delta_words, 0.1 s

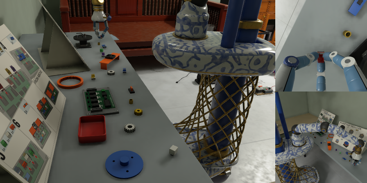R -223 388 1484, 2 100 0, -94 2 -35, 9, tips 0 -14 147, 11 7 147, -10 5 147. Base. Camera 427, 1 46 89, 100 -3 0

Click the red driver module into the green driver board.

R up 8 close 9t500506497i492495496m507496496
